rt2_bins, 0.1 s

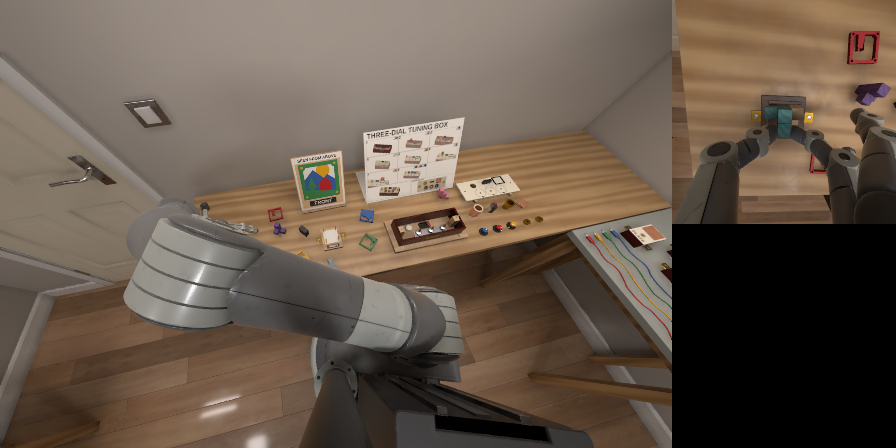R 299 577 101, 20 1 -98, 30 -95 5, 13, tips 0 -19 176, 30 95 176, 0 17 178, -30 95 176. Base. Camera 5 163 841, 48 4 -87, 9 -100 0

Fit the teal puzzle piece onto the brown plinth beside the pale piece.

0 128 128 122 128 128 128 255 128 128 128 128 128 128 128 128 128 128 128 128 128 128 128
